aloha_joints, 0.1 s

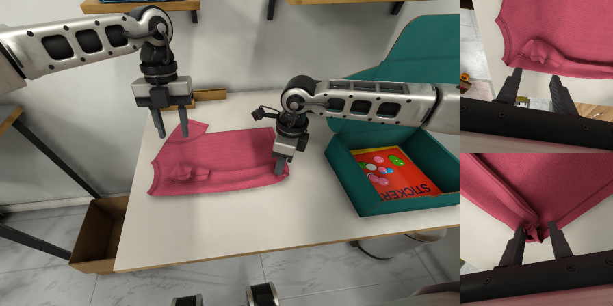R joints 76 46 -92 102 -98 83 -2, 414 -192 814, -8 0 -100, 86 -51 -7, 36. L joints 92 18 -95 73 -75 95 49, 468 74 922, -26 0 -97, -10 -99 2, 44. Torso joints 378. Base. Head -8 50. Camera 116 -11 1246, 64 -9 -77, -14 -99 0
[1.605, 0.317, -1.654, 1.272, -1.309, 1.666, 0.854, 0.40, 1.319, 0.800, -1.607, 1.787, -1.718, 1.441, -0.042, 0.33, 0.378, 0.000, 0.000, 0.000, -0.139, 0.874]

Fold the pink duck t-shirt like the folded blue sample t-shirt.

[1.605, 0.317, -1.654, 1.272, -1.309, 1.666, 0.855, 0.40, 1.319, 0.820, -1.611, 1.828, -1.794, 1.403, -0.009, 0.33, 0.378, 0.000, 0.000, 0.000, -0.139, 0.874]
